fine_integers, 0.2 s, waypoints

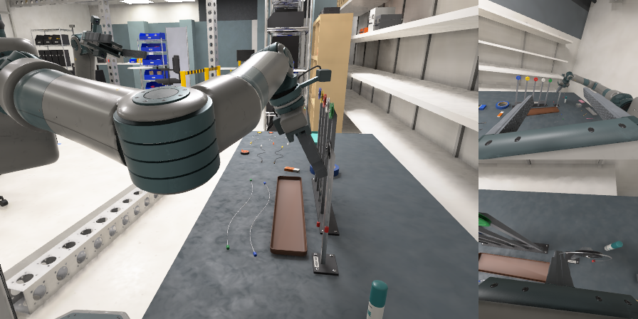R 540 -597 212, 38 -26 -89, -76 -63 -14, 0. L 416 99 488, 23 -97 -7, -90 -24 36, 128. Camera -19 -960 469, 62 71 -33, 75 -66 -1
54004,-59665,21212,26876,-13111,7144,0,41612,9857,48843,15582,-8173,10751,12800

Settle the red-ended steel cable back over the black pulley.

53969,-59695,22364,27153,-13467,7582,0,41622,9857,48837,15573,-8173,10762,12800
